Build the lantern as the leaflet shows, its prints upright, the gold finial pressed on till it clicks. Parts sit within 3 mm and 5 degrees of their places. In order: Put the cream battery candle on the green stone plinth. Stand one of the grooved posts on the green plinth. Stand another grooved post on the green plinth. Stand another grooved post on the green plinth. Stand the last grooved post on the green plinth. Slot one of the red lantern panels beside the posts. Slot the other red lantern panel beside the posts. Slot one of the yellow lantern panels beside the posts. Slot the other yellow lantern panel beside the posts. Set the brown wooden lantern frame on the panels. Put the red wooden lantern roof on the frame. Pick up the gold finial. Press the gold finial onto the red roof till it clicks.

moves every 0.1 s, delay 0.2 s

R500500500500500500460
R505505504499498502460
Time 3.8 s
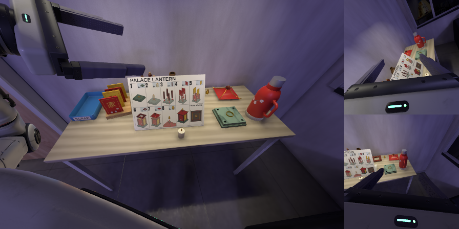C546 R608531265518550585597507475128e625561182 L475523327576529559544543421128e390571292

R513513510499494506460
R518523518498491509500
R520530524498489511500
R517535528499488510461
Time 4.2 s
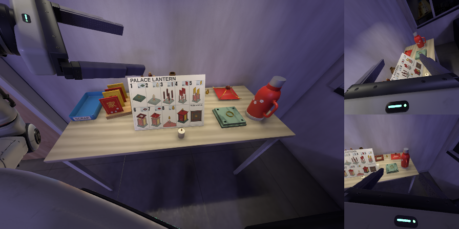C546 R612535268510551585597513481120e624565182 L475523327576529559544543421128e390571292

R512539530499487509500
R505540531499487508500
R499540531500488507500
R492539532500488506500
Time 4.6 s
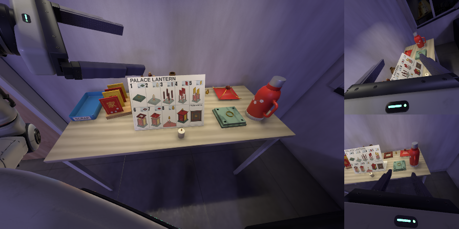C546 R618551281485553583596527500070e619576183 L475523327576529559544543421128e390571292

R487538533500488505500
R483536533501488504500
R479535532501487503500
R474533531501487502500
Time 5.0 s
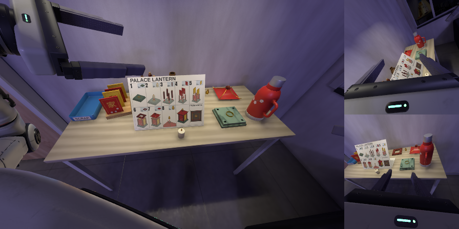C546 R615568295465551578592536517070e617580187 L475523327576529559545543421128e390571292

R470531530501488501500
R468528530502488501500e492514531
R465527529502487500500e489514534
R462525527501487500500e488512533
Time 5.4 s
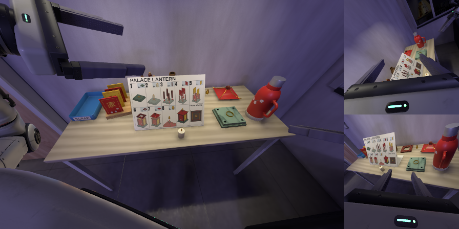C546 R604582309449549571585539535070e616584196 L475523327576529559545543421128e390570292

R460523525501488499500
R459522524502487498500
R458520522503487498500
R456519520503487497500
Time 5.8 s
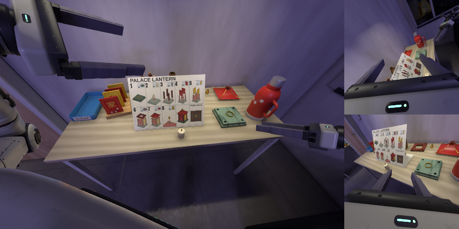C546 R584595322434548558575537555070e610590215 L475523327576529559545543421128e390571292

R454517519503487496500
R454516518502486496500
R453516516503486495500e479502532
R452515514504486494500e478502530
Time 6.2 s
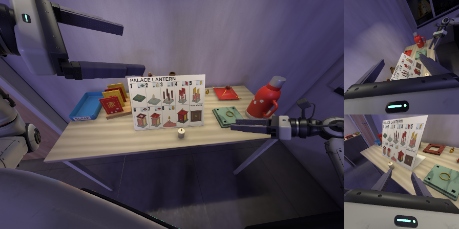C546 R567602330427549547565531569070e605591226 L475523327576529559545543421128e390571292

R452514511504486494500e478499529
R453513510504485493500
R454513509505485492500
R457512507505486491500
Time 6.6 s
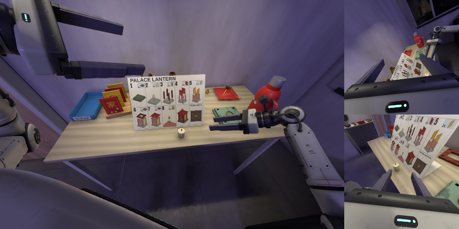C546 R546608336422553533550522584070e596591240 L475523327576529559545543421128e390570293

R460511505505486491500
R463510504505486490500
R466510503505487490500
R473509502505488491500
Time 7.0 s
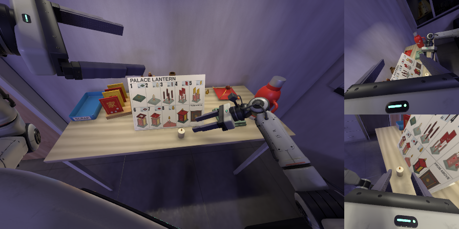C546 R527614340424562519532510594070e587587252 L475523327576529559545543421128e390571292

R480507501504491493500
R488505501503495495500
hold
R500500500
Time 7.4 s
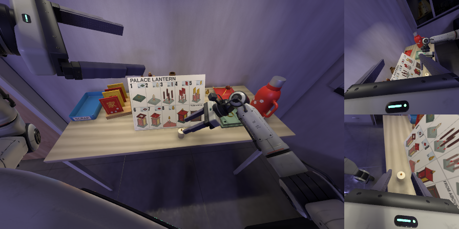C546 R516617341430570512517501599070e580583260 L475523327576529559545543421128e390571292

hold
hold
R497509501
R493522502
R490531502
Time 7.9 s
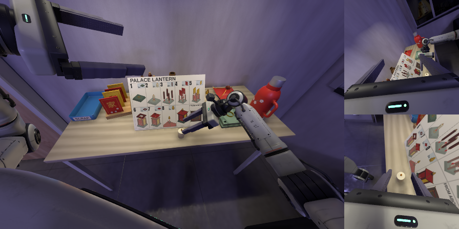C546 R516618341430571512517500599070e579582261 L475523327576529559544543421128e390571292

R489532501500499500500
R491527501
R493520501e488506499
R496512501
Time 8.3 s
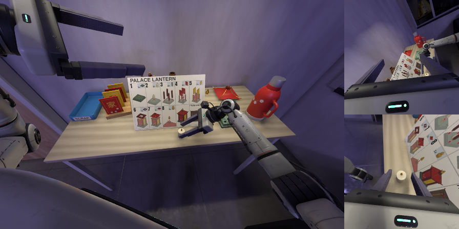C546 R511631342430571511516500599070e573585261 L475523327576529559544543421128e390571292

hold
R500501501
R500500500500501500460
R500500500500500500460
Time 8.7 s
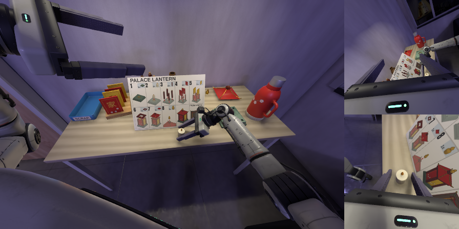C546 R510635342430571511516500599070e571586261 L475523327576529559544543421128e390570292

R500500500500500500460
hold
R500500500500500500460
R501500500500500500463
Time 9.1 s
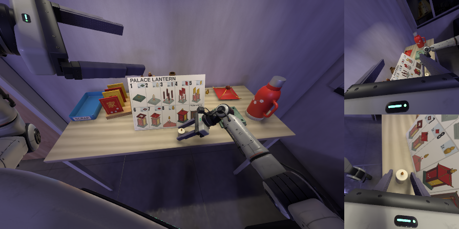C546 R510635342430571511516500599053e571586261 L475523327576529559544543421128e390571292

hold
R500500500
hold
hold
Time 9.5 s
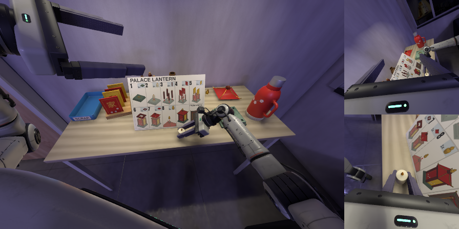C546 R510635342430571511516500599036e571586261 L475523327576529559544543421128e390571292

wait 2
R501488501500504500500
R503475503500508500500
R507469505500513500500
R511470507500516501500
R517473510500517501500
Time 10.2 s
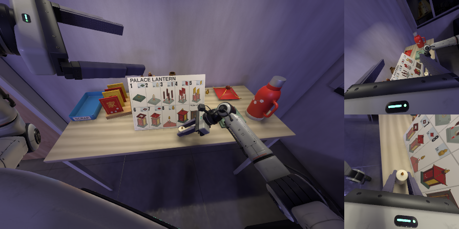C546 R510630343431571516522500598035e574587259 L475523327576529559544543421128e390571292

R522477513500518500500
R528482515500518500500
R534487517500517501500
R540492519500517501500e510500494
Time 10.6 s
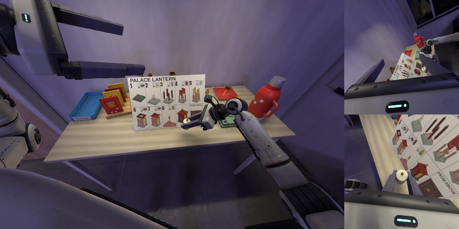C546 R518618347438571533547500588035e581588255 L475523327576529558544543421128e390571292

R544496521500518500500
R547501522500518499500
R549504523500518499500
R550505523500518500500
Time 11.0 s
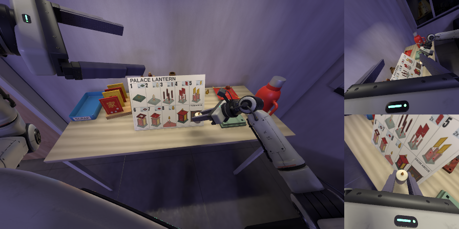C546 R535614355448570548568501573035e586588252 L475523327576529558544543421128e390571292

R549505523500517500500
R549506522501515500500
R550506522501514499500
R550507522500514499500
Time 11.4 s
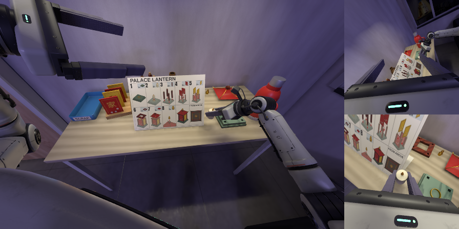C546 R557616364462571560585501553035e590586251 L475523327576529559544543421128e390571292

R548507521500514500500e498492509
R545507520500516500500
R541508518500517499500
R531508513501515499500
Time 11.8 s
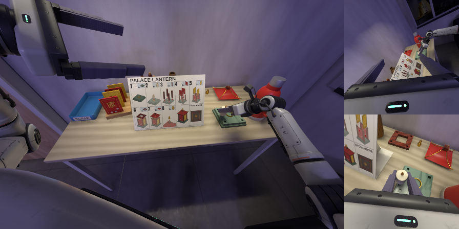C546 R579619373476571566594501534035e591582254 L475523327576529559545543421128e390571292

R518508508501511499500
R508505503500506499500
R502501501500502500500
R500500500
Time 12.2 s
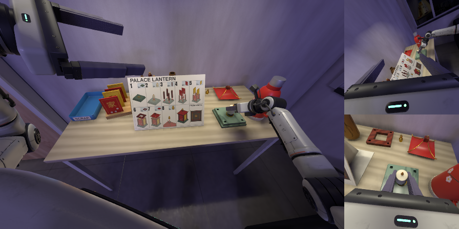C546 R593623379491571570599500513035e590580257 L475523327576529559544543421128e390570292

hold
hold
hold
R500501500
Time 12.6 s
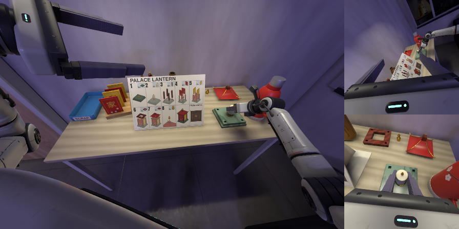C546 R593623379492571570599500511035e589580257 L475523327576529559544543421128e390570292

R500503501
R500505501
R500505501
R500505500
R500504500
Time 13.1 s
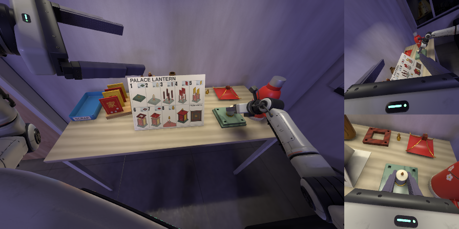C546 R593625379492571570599500511035e589580257 L475523327576529559544543421128e390570292

R500505500
R499505500
R499504500
R500502500
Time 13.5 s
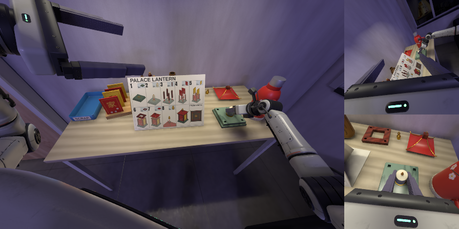C546 R594627379492571570599500511035e589580257 L475523327576529559544543421128e390570292

hold
hold
R500502500499500500525
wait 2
R500500500
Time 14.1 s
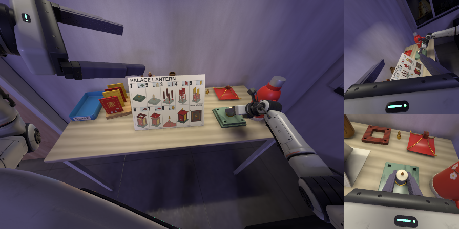C546 R593627379492571570599500511035e588580258 L475523327576529559544543421128e390571293

R500496499501500500500
R501484495
R501471492
R502461489
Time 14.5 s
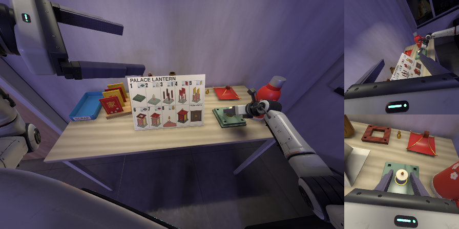C546 R593627379492571570599500511060e590581256 L475523327576529559544543421128e390570292

R501456488
R501454492e509492498
R501453496
R500453499
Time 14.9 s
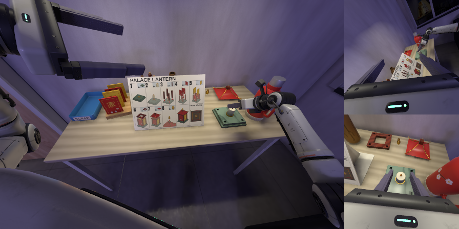C546 R594609374492570571599500511060e595579254 L475523327576529558544543421128e390571293

R500455500
R500464500
R500475500
R500488501
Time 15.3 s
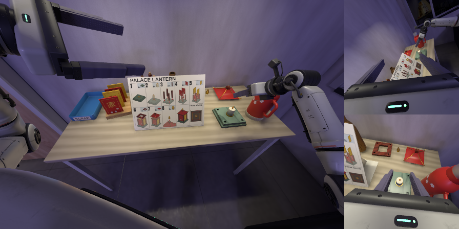C546 R594589374492570571599500511060e597571257 L475523327576529559544543421128e390571292

R500497501
R500500500
hold
R500499500 L500499500
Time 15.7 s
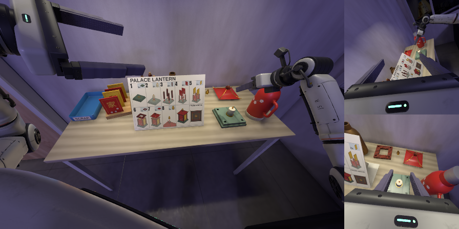C546 R594584374492571570599500511060e598569258 L475523327576529559544543421128e390571292

R500495500e499496500 L500494500e500494500
R500487500e499488500 L500487500e500487500
R500482500e499483500 L500482500e500483499
R500484500e500484500 L500484500e501484499
R500491500e500491499 L500491500e501491500
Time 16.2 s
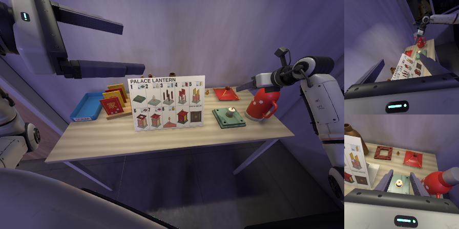C546 R594584374492571570599500511060e597569258 L475523327576529559545543421128e390570293

hold
hold
R500500500
hold
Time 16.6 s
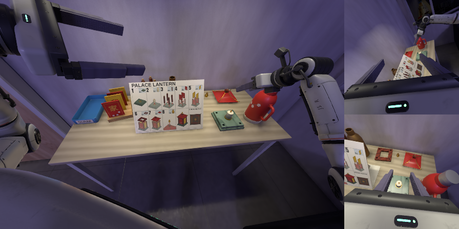C546 R594584374492571570599500511060e597569258 L475523327576529558544543421128e390571292

hold
B499500495
B495500484
B491500469
R502499498 L501499499 B487501454
B484501442
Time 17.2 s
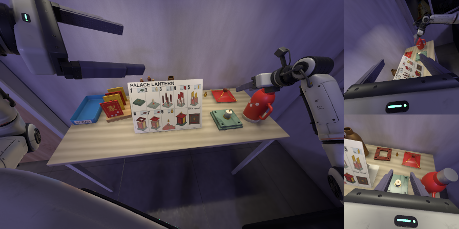C546 R594584373492571570599500511060e597569258 L475523327576529558544543421128e390570292

R501500499 L501500500 B481501435
B480501432
B480501432
R500500500 B482501436
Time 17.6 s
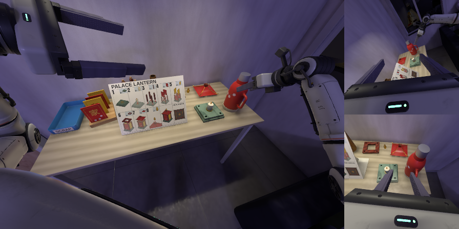C546 R594584373492571570599500511060e598569254 L476523327576529558544543421128e392570294

L500500500 B485501444
B488501455
R498500501 L499500500 B491500470
R498500501 B496500486
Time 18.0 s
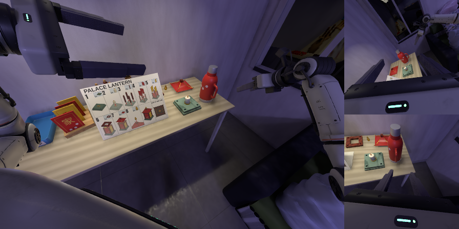C546 R595584373492570571599500511060e597569258 L476523327576529559544543421128e390570293

R498500502 L498500500 B504500493
B516500488
B530500478
R503503501 L503501503 B543499468
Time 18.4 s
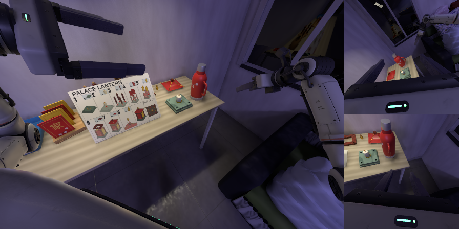C545 R594584374492570571599500511060e598569259 L475523327576529559545543421128e390570293

B552498460
B558497454
R501500500 B560497453
B559498454
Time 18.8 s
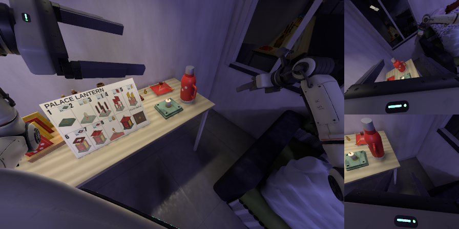C546 R594584373492571570599500511060e600569259 L476523327576529559545543421128e393570298

B553498458
B545498464
B534499473
R499499499 B521500483
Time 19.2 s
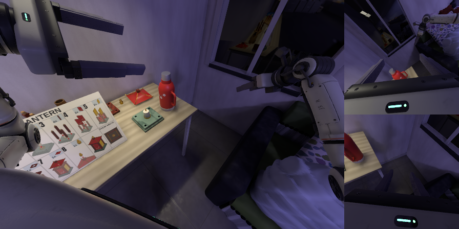C546 R594584373492571570599500511060e599569259 L476523327576529558544543421128e392570295

R497499499 B508500495
B503500506
R499498499 B506500517
L499501501 B512500527
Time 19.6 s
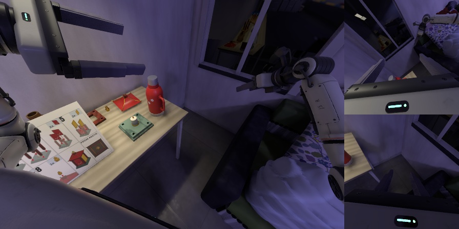C546 R594584373492571570599501511060e597569259 L476523327576529558544543421128e390570292

R500502503 B518500537
B523501547
R498499501 L499500500 B527501556
R498500501 B530502562
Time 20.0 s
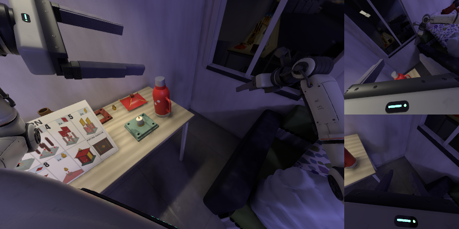C546 R594584374492571570599500511060e596569262 L475523327576529559544543421128e389570292

B533502568
L499500500 B535502573
B536502576
B536503577
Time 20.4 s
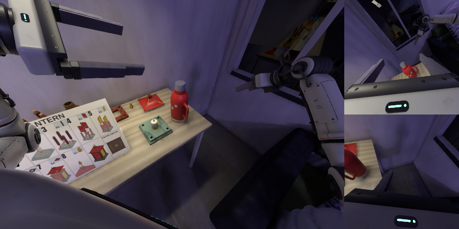C546 R593584374492571570599500511060e597569259 L475523327576529559545543421128e390571293

R499500500 B536503578
B536503576
B535502573
B532502568
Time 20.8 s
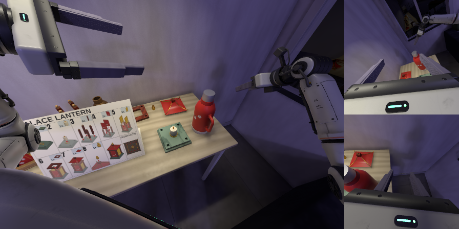C546 R593584374492571570599500511060e597569259 L475523327576529559545543421128e390571292

B529502563
R500499499 B526502556
B522501547
L501500500 B518500537
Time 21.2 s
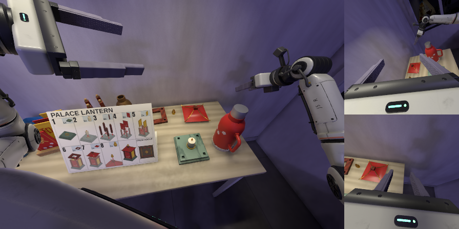C546 R593584374492571570599500511060e597569259 L475523327576529558544543421128e390571292

R502499499 B513500528
B508500518
R502499498 L501500499
R501499498 L501499499
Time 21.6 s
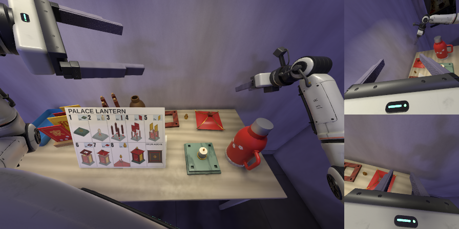C546 R593584374492571570599500511060e597569259 L475523327576529558544543421128e390571292

hold
hold
hold
hold
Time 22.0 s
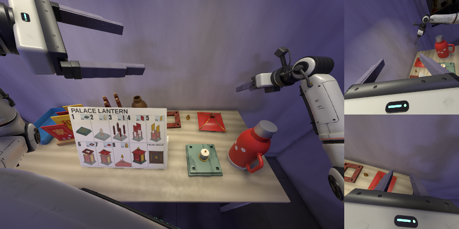C546 R594584374492571570599500511060e597569259 L475523327576529559544543421128e390570293

hold
L491510506497499501460
L480520512494499503460
L472528517492499504460
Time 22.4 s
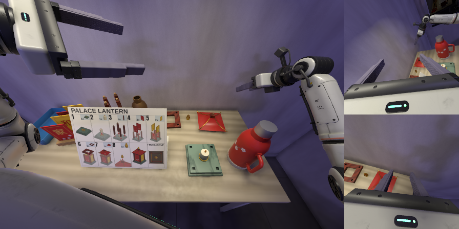C546 R594584374492571570599500511060e597569258 L475523327576529559544543421128e390570293

L468533520491498504500
L467535521490498505500
L467535521490498505460
L466534521490497505460e491505484
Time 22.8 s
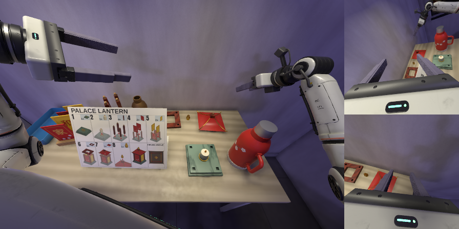C546 R594584374492571570599500511060e597569258 L463536335573540555544535417098e390579287

L465534521490497505473e485498482
L465534521490497506500
L466534521490497506500
L466534521490497505500
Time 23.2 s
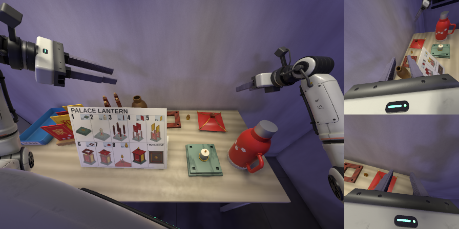C546 R594584374492571570599500511060e597569258 L448551345568554550544525414042e387581279

L466534520490498505500e486488489
L466534520491498505500e485485490
L466534521493498504500
L467534521493498504500
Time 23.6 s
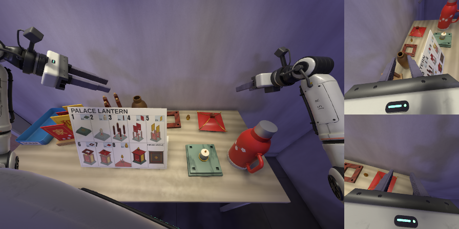C546 R594584374492571570599500511060e597569258 L433567354562566543545515412042e382579276

L467533521493498504500
L467534520493498504500
L469534518492497505500
L475530514491497505500
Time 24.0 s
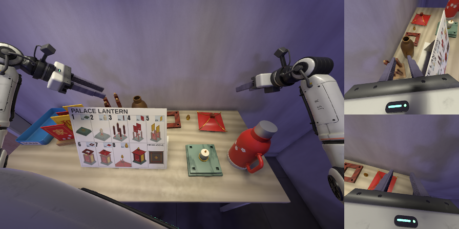C546 R594584374492571570599500511060e597569258 L418582363557573536546508411042e379574275

L483523509492498504500
L491513505496499503500
hold
hold
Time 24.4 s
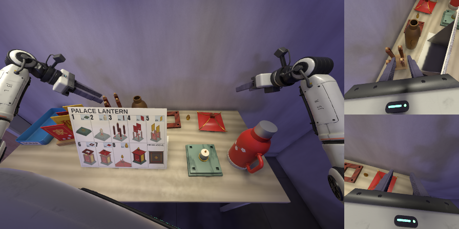C546 R594584374492571570599500511060e597569258 L409594369552581528548500412042e379568280

hold
L504515502
L508530504e507516499
L510536505
